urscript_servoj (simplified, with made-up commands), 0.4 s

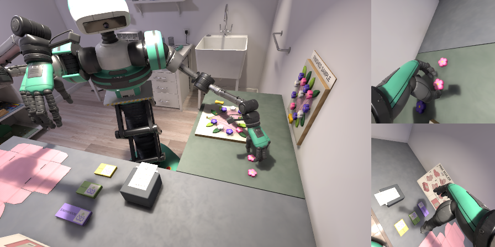R joints 109 40 -72 107 -106 98 -117, 487 -97 390, 0 0 -100, 100 0 0, 96, tips 15 -12 123, 21 106 124, 4 106 125, -13 107 122, -28 104 102. L joints 17 48 8 76 48 -62 -4, 521 551 34, 0 -1 -100, -98 -20 0, 42, tips 15 -18 125, 24 -75 125, 6 -75 125, -10 -40 66, -21 -39 60. Torso joints 283. Base. Camera 961 198 667, -75 10 -65, 19 98 -7
right: servoj([1.9047, 0.7035, -1.2515, 1.8674, -1.8429, 1.7079, -2.0444])
right: rq_move(0)
right: set_thumb([0.015, -0.012, 0.123])
right: set_index([0.021, 0.106, 0.124])
right: set_middle([0.004, 0.106, 0.125])
right: set_ring([-0.013, 0.107, 0.122])
right: set_little([-0.028, 0.104, 0.102])
left: servoj([0.3030, 0.8386, 0.1336, 1.3341, 0.8309, -1.0786, -0.0703])
left: rq_move(143)
left: set_thumb([0.015, -0.018, 0.125])
left: set_index([0.024, -0.075, 0.125])
left: set_middle([0.006, -0.075, 0.125])
left: set_ring([-0.010, -0.040, 0.066])
left: set_little([-0.021, -0.039, 0.060])
set_torso([0.283])
set_base([0.000, 0.000, 0.0000])

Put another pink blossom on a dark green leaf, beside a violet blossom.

left: servoj([0.2980, 0.8198, 0.1247, 1.3014, 0.8256, -1.0407, -0.0892])
left: rq_move(176)
left: set_thumb([0.015, -0.025, 0.125])
left: set_index([0.024, -0.069, 0.125])
left: set_middle([0.006, -0.069, 0.125])
set_base([0.000, 0.000, 0.0003])
